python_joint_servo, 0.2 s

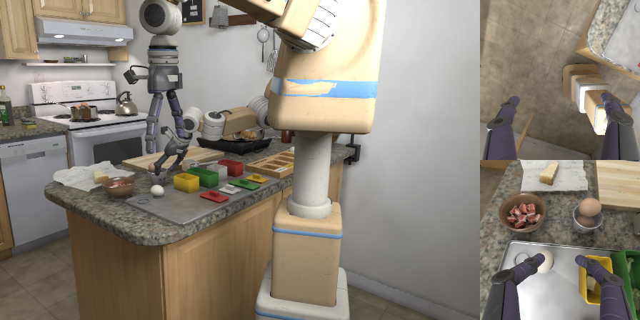R joints 30 -1 -53 69 44 -74 119, 514 -152 1005, 53 -22 -82, -37 -93 1, 48, tips 0 -33 146, 0 32 147. L joints 114 48 -101 133 -84 16 -95, 295 287 1221, 0 0 -100, 0 -100 0, 126, tips 0 75 146, 0 -74 147. Torso joints 741. Base. Camera -20 955 1376, 22 -94 -27, -97 -23 1
right.servo_j([0.519, -0.022, -0.925, 1.202, 0.766, -1.288, 2.083])
right.gripper.move(0.048)
right.move_thumb(0.000, -0.033, 0.146)
right.move_index(0.000, 0.032, 0.147)
left.servo_j([1.993, 0.832, -1.771, 2.327, -1.461, 0.282, -1.658])
left.gripper.move(0.126)
left.move_thumb(0.000, 0.075, 0.146)
left.move_index(0.000, -0.074, 0.147)
torso.move(0.741)
base.move(0.000, 0.000, 0.000)

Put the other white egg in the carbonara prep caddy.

right.servo_j([0.563, -0.115, -0.897, 1.048, 0.668, -1.215, 2.153])
right.gripper.move(0.049)
right.move_index(0.000, 0.033, 0.147)
left.servo_j([1.992, 0.831, -1.770, 2.327, -1.460, 0.282, -1.657])
